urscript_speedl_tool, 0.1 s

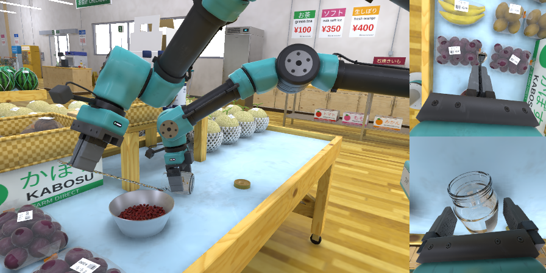R -58 360 823, 19 98 -4, 20 0 98, 94. L -216 185 486, -31 87 -39, -78 0 62, 3. Camera 403, 1 25 97, 100 -4 0

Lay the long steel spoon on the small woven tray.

speedl(in_tool([0.022, 0.001, 0.010, 0.00, 0.00, 0.00]), a=5) # right
rq_move(0) # right
speedl(in_tool([0.000, 0.000, 0.000, 0.00, 0.00, 0.00]), a=5) # left
rq_move(253) # left
